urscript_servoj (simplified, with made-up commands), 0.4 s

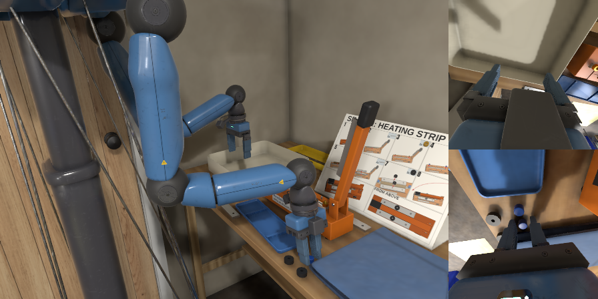R joints 23 -11 104 -9 -90 70, 343 -368 796, -1 -17 -98, 100 -6 0, 29. L joints -12 10 103 0 -113 12, 478 134 913, 0 0 -100, 0 -100 0, 94. Torso joints 733. Base. Camera -166 -844 1347, 48 81 -34, 84 -53 -8
right: servoj([0.4047, -0.1839, 1.8142, -0.1647, -1.5736, 1.2247])
right: rq_move(176)
left: servoj([-0.2027, 0.1751, 1.7965, -0.0001, -1.9720, 0.2025])
left: rq_move(0)
set_torso([0.733])
set_base([0.000, 0.000, 0.0000])

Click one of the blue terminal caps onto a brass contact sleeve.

right: servoj([0.4048, -0.1829, 1.8116, -0.1648, -1.5730, 1.2248])
right: rq_move(255)
set_base([0.000, 0.000, -0.0002])
